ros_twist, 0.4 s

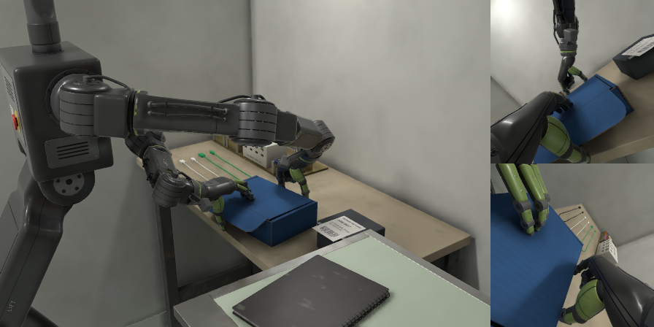R 582 -131 864, 20 4 -98, -18 98 0, 49, tips 15 3 125, 14 91 126, 6 44 68, -10 40 60, -21 40 54. L 397 -140 861, 48 9 -87, -85 -17 -49, 90, tips 15 6 124, 21 -100 125, 4 -99 125, -12 -100 121, -28 -99 105. Base. Camera -165 -1206 1495, 45 81 -38, 87 -50 -3

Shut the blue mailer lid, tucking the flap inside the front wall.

right_twist: {linear: {x: 0.000, y: 0.000, z: 0.000}, angular: {x: 0.00, y: 0.00, z: 0.00}}
right_gripper: {position: 0.055}
right_thumb: {thumb_x: -0.001, thumb_y: -0.003, thumb_z: 0.000}
right_index: {index_x: -0.002, index_y: 0.006, index_z: 0.001}
right_middle: {middle_x: 0.001, middle_y: 0.000, middle_z: 0.008}
right_ring: {ring_x: 0.001, ring_y: 0.002, ring_z: 0.006}
right_little: {little_x: -0.001, little_y: -0.001, little_z: 0.006}
left_twist: {linear: {x: 0.005, y: 0.004, z: 0.013}, angular: {x: -0.02, y: 0.08, z: 0.00}}
left_gripper: {position: 0.089}
left_thumb: {thumb_x: 0.000, thumb_y: 0.000, thumb_z: 0.000}
left_index: {index_x: 0.000, index_y: 0.000, index_z: 0.000}
left_middle: {middle_x: 0.000, middle_y: 0.000, middle_z: -0.003}
left_ring: {ring_x: 0.000, ring_y: 0.000, ring_z: 0.000}
left_little: {little_x: 0.000, little_y: 0.000, little_z: 0.000}
cmd_vel: {linear: {x: 0.000, y: 0.000}, angular: {z: 0.000}}
